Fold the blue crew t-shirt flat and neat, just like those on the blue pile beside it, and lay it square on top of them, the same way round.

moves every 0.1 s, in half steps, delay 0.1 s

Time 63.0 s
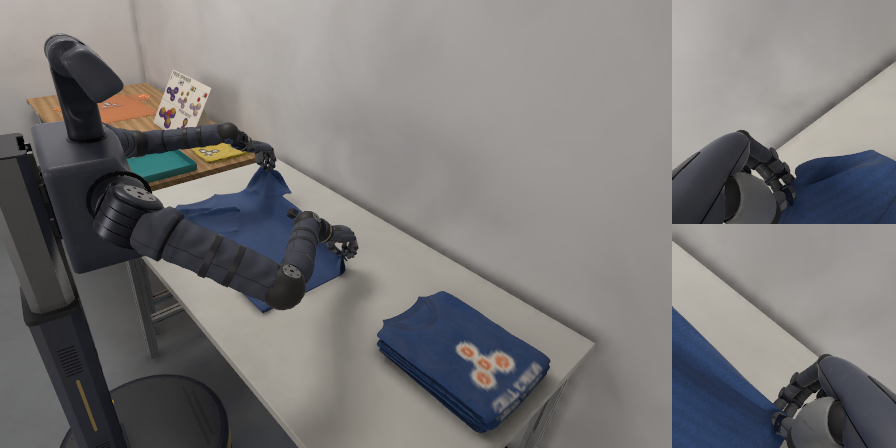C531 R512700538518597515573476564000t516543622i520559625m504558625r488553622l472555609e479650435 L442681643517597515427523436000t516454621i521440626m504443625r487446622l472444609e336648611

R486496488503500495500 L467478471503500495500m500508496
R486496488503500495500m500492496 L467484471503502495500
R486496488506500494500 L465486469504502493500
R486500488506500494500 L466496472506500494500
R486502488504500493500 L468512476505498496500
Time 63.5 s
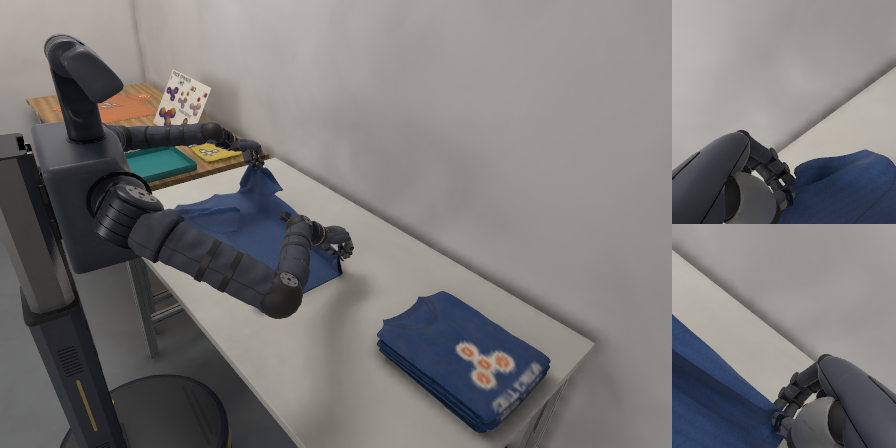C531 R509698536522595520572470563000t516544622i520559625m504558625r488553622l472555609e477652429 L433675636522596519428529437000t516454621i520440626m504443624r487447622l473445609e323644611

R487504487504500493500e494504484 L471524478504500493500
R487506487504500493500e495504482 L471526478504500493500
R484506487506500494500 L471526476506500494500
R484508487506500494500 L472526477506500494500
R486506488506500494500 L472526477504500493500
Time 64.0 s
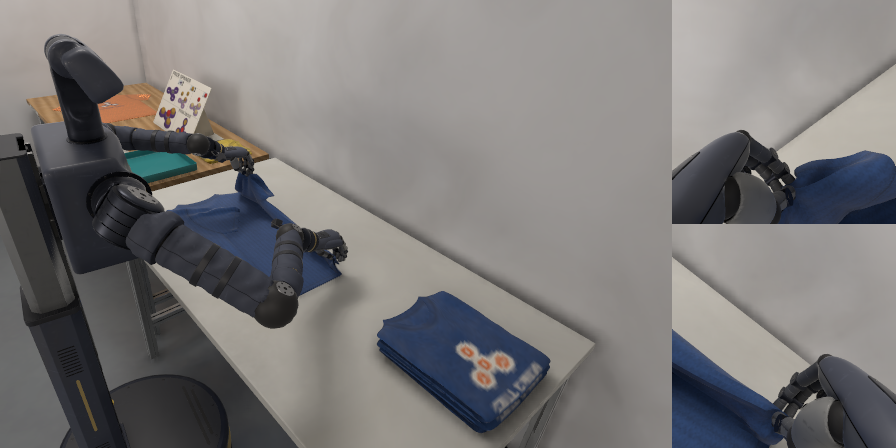C531 R505699532528593524570463561000t516544622i520559625m504558625r488553622l472555609e475654425 L425681629527593524430537439000t516454621i520440626m504443625r487447622l473445609e313642609

R485506490504500493500 L472526477503500495500
R485506490504500493500 L471526478505500496500r500501500
R488508489506500494500 L472526477506500494500
R488508489506500494500 L471526476504500493500
R488508489504500493500 L471526476504500493500
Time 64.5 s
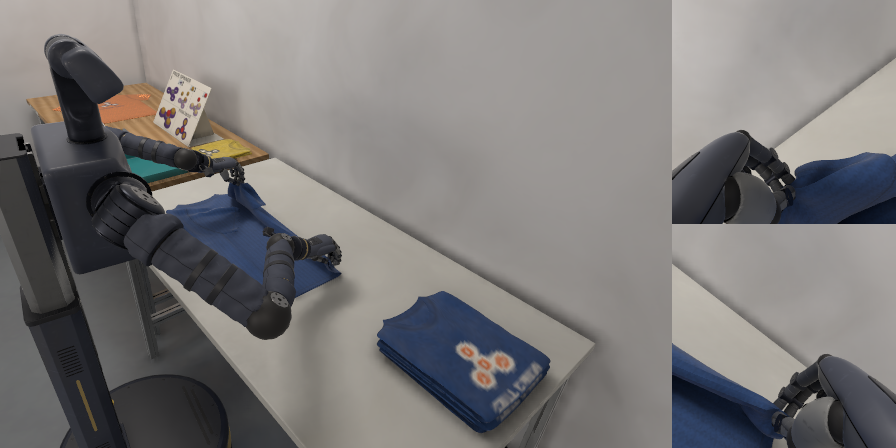C531 R501701530533590529568456559000t516544622i520559625m504558625r488553622l472555609e472657420 L417688623532590529432543441000t516454621i520440626m504443625r487447622l473445609e306640606

R488508489504500493500 L471526478506500494500
R488508489506500494500 L472526477506500494500
R488510489506500494500 L472526477504500493500
R489510491506500494500 L472526477504500493500
R490510493504500493500r500499500 L472526477506500494500
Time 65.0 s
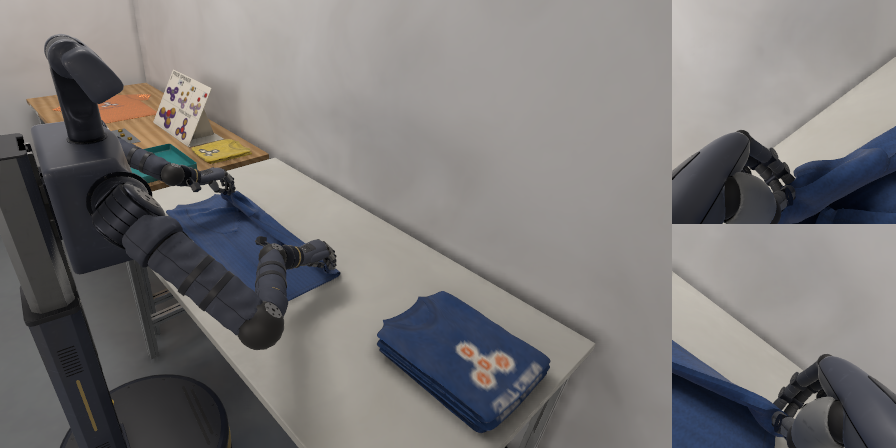C531 R498703527538586534565449557000t516544622i520559625m504558625r488553622l472555609e469660417 L410695617538586533435550443000t516453621i520440626m504443625r487448622l473445609e301639604

R490510493504500493500 L472526477506500494500
R491510492507500493500 L472526477504500493500e490500493
R491510492507500493500 L472526477504500493500
R493510493504500493500 L471526476506500494500
R492510494504500493500 L470528477506500494500
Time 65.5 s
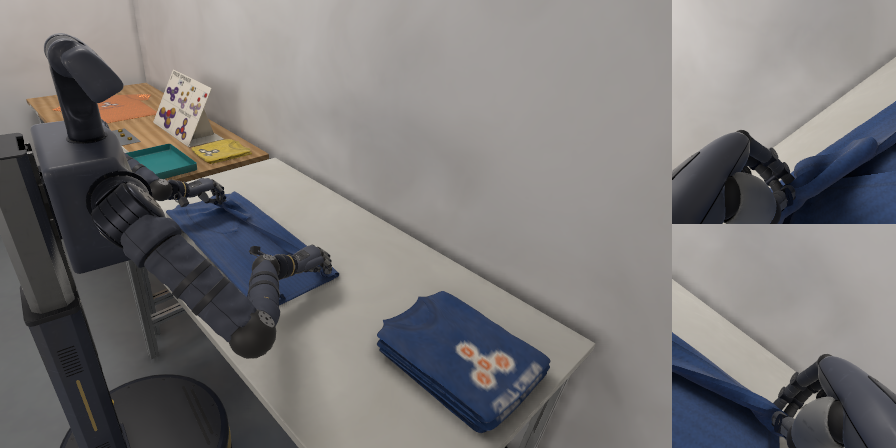C531 R496706525544581538561442554000t516544622i520559625m504558625r488552622l472555609e465663414 L402701611543582537438557446000t516453621i520440626m504443625r487448622l473445609e298639601

R493508496505500496500 L478520483
L490510493501500498500
hold
hold
hold
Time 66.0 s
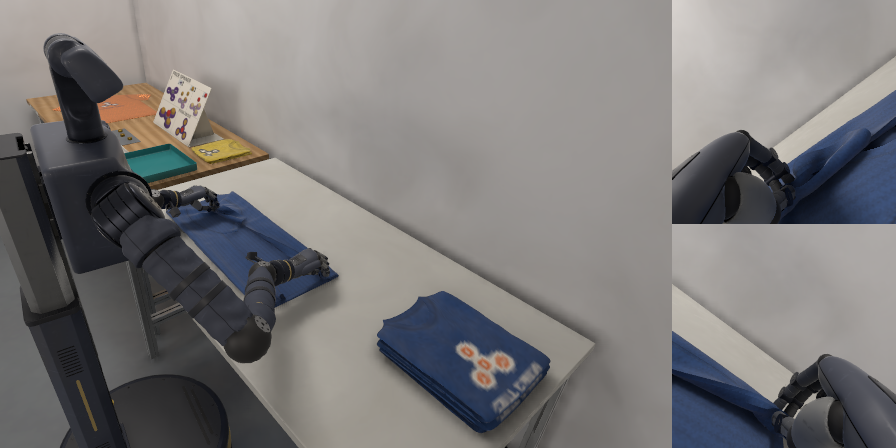C531 R495707524546579541560439552000t516544622i520559626m504558625r488552622l472555609e463665413 L398705607546580540440561448000t516453621i520440626m504443625r487448622l473445609e296641600

hold
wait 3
L496500495501500498500
L491500492
R499500497 L488500489
L488500489
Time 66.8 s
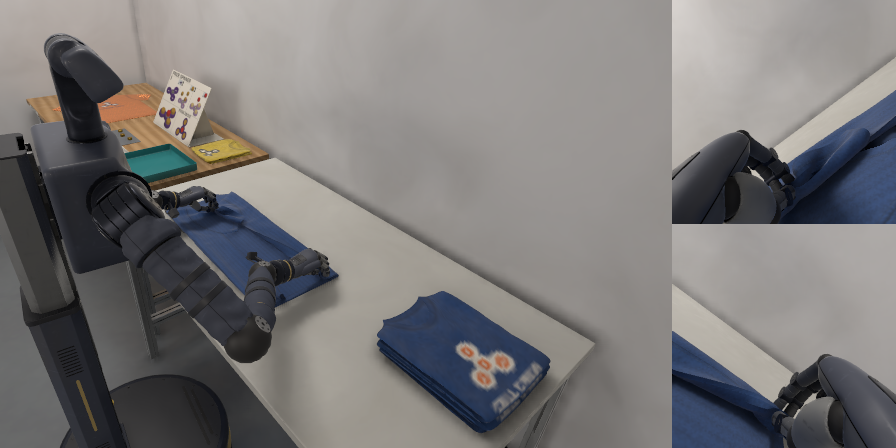C531 R495707524546579541560439552000t516544622i520559626m504558625r488552622l472555609e463665413 L397705606546579540441561448000t516453621i520440626m504443625r487448622l473445609e295641599

R498502499 L488500489
R498500499 L489500491503500499500t503477488
R498498499498500499500t502517493i500485495m500494498r500502500l500501500 L494498494502500501500t502485493i500516495m501506498r500498500l499498500
R497496498497500501500t500501499i501495498m500500499r500507500l500506500 L498496496499500502500t500501500i500506498m500500499r500494500l499494500
R498494496t499487502i501503499m500505500r500510500l500510500 L497494498496500502500t499515502i500497499m500494500r500493499l501493500
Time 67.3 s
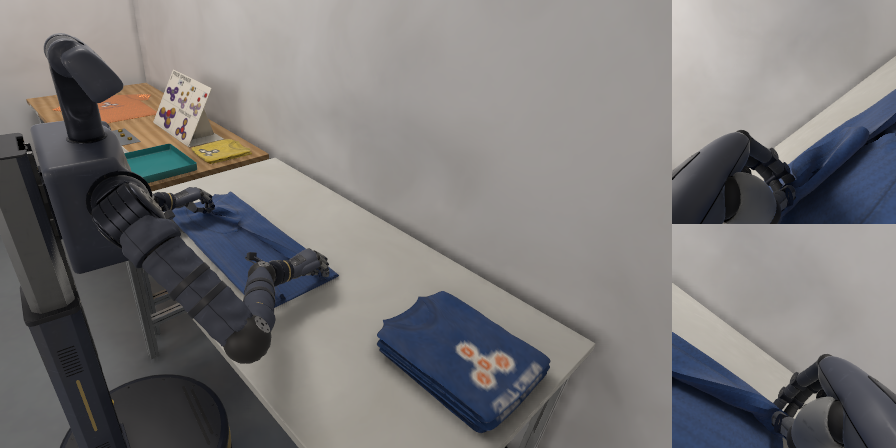C531 R494707524546579540559439552000t516544622i520559626m504558625r488554622l472556609e463665413 L394705604546579541440561448000t517454622i521440626m504443625r487447622l472444609e295640599

R499494497498502503500t499488503i500502500m500503501r500507500l500507500 L497496498t498513502i500500499m500497500r500494500l500494500
R499494497498502503500t499480503i500511501m500510501r500509500l500510500 L497496498498500503500t498520502i500490500m500489501r500488500l499489500
R498494499498500503500t500492501i500505500m500504500r500505500l500505500e509490501 L498494499498500503500t499508501i500495500m500496500r500494500l500494500
R498494499498500503500t500490500i500510500m500510500r500510500l500510500 L498494499498500503500t500511500i500489500m500489500r500490500l500490500
R498494499498500503500t500500499i500501500m500501500r500503500l500502500 L498494496498500503500t500503500i500497500m500497500r500496500l501496500
